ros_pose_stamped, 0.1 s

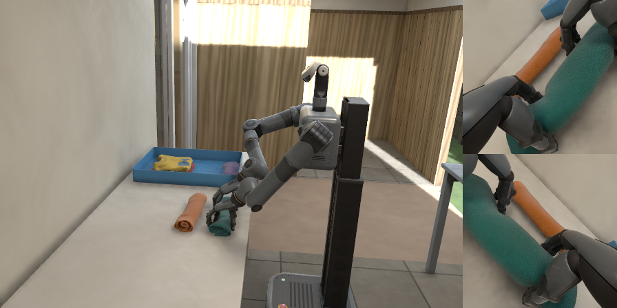R 435 200 819, 6 1 -100, 96 27 6, 70, tips 17 5 125, 28 91 126, 6 93 125, -16 90 121. L 427 369 820, 6 0 -100, -96 26 -6, 74, tips 17 -4 126, 28 -92 127, 6 -98 125, -17 -94 121. Base. Camera 215 1862 1605, 12 -95 -30, -99 -13 3
right_pose: {position: {x: 0.4351, y: 0.2002, z: 0.8194}, orientation: {x: 0.604, y: 0.797, z: 0.020, w: 0.023}}
right_gripper: {position: 0.0701}
right_thumb: {thumb_x: 0.0168, thumb_y: 0.0054, thumb_z: 0.1254}
right_index: {index_x: 0.0276, index_y: 0.0909, index_z: 0.1258}
right_middle: {middle_x: 0.0056, middle_y: 0.0932, middle_z: 0.1247}
right_ring: {ring_x: -0.0165, ring_y: 0.0904, ring_z: 0.1208}
left_pose: {position: {x: 0.4271, y: 0.3687, z: 0.8200}, orientation: {x: -0.606, y: 0.795, z: -0.018, w: 0.024}}
left_gripper: {position: 0.0743}
left_thumb: {thumb_x: 0.0173, thumb_y: -0.0041, thumb_z: 0.1255}
left_index: {index_x: 0.0276, index_y: -0.0920, index_z: 0.1273}
left_middle: {middle_x: 0.0056, middle_y: -0.0978, middle_z: 0.1251}
left_ring: {ring_x: -0.0169, ring_y: -0.0944, ring_z: 0.1209}
base: {forward: 0.0000, left: 0.0000, turn_left: 0.000}

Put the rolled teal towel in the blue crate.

right_pose: {position: {x: 0.4346, y: 0.2003, z: 0.8181}, orientation: {x: 0.604, y: 0.797, z: 0.022, w: 0.025}}
right_gripper: {position: 0.0683}
right_thumb: {thumb_x: 0.0170, thumb_y: 0.0062, thumb_z: 0.1255}
right_index: {index_x: 0.0277, index_y: 0.0908, index_z: 0.1258}
right_middle: {middle_x: 0.0056, middle_y: 0.0927, middle_z: 0.1247}
right_ring: {ring_x: -0.0166, ring_y: 0.0895, ring_z: 0.1208}
left_pose: {position: {x: 0.4267, y: 0.3694, z: 0.8181}, orientation: {x: -0.606, y: 0.795, z: -0.019, w: 0.026}}
left_gripper: {position: 0.0731}
left_thumb: {thumb_x: 0.0171, thumb_y: -0.0034, thumb_z: 0.1255}
left_index: {index_x: 0.0278, index_y: -0.0944, index_z: 0.1260}
left_middle: {middle_x: 0.0056, middle_y: -0.0983, middle_z: 0.1251}
left_ring: {ring_x: -0.0170, ring_y: -0.0949, ring_z: 0.1209}
